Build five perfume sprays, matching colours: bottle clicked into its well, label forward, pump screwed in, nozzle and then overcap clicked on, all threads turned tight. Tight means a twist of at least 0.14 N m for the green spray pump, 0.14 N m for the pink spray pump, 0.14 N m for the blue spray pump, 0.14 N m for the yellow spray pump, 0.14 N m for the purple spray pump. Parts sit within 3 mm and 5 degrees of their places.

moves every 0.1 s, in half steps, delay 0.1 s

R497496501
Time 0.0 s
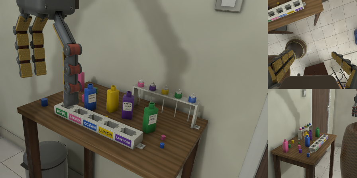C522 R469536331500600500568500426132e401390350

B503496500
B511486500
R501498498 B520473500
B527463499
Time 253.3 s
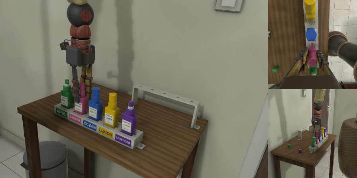C522 R461582427501600500448500415030e431415405

hold
hold
R496512494
R492524493
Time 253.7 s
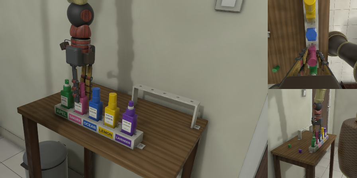C522 R461582427500600500448500415029e431415405

R490530492
R491532490
R494520493
R499506497
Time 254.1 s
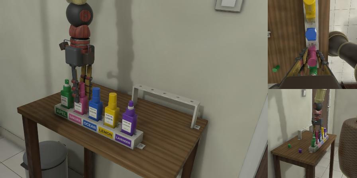C522 R461582427501600501448501415029e431416405

R499498497
R499494497
R499492497
hold
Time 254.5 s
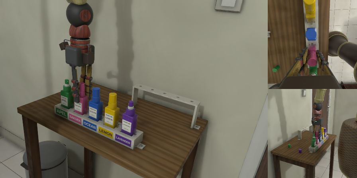C522 R461582427501600501448501415029e430415405

hold
R499494497
R499496497499502502513
hold
hold
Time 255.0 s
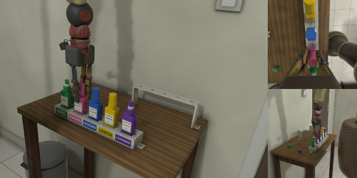C522 R461582427501600501448501415029e431415404

hold
hold
R501498498
hold
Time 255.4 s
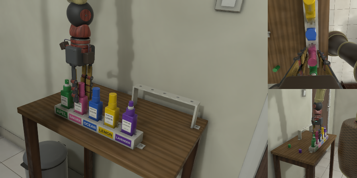C522 R461582427500600500447501415041e431415404

hold
R499494497
R499476497
R499450497500500500497
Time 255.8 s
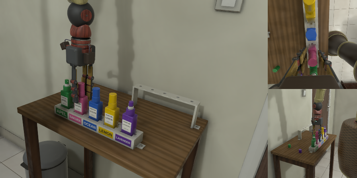C522 R461581427500600500447500415042e431415405

R501414498
R499388502
R500386515
R500408532
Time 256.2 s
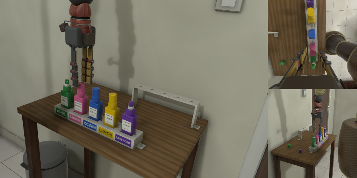C522 R461563428501600501447501415039e423404399

R502466561
R503522589
R505558607
R505564614
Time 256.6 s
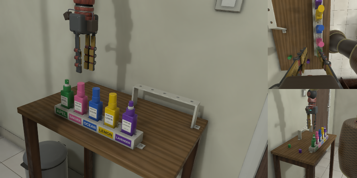C522 R462559442500600500447500415039e419401402

R501564612
R500562610
R502564610
R503566611
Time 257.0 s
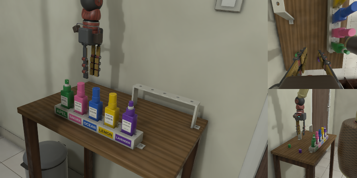C522 R463573466500600499447499415039e424415419

R502568608
R503568600
R501562567
R499548534
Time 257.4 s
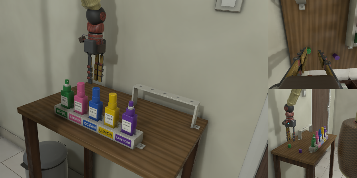C522 R464587488500600499447499415039e426433435

R499524508
R500506500
hold
hold
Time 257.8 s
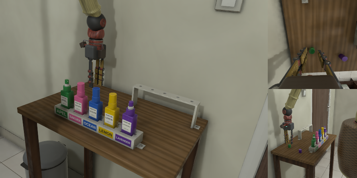C522 R464592491500600500447500415039e426440438

hold
R499498497
R499504497
R500516500500498500500
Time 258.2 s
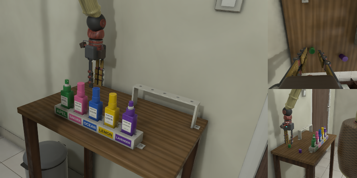C522 R464593491500600500447500415039e426440438

R500528500
R500532500
R501524498502500501474
R500512496
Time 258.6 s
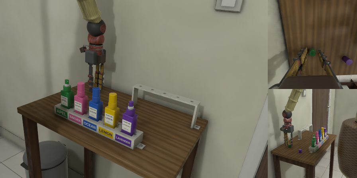C522 R464599491500600500448500415039e427445440

hold
R499496497501500498500
hold
hold
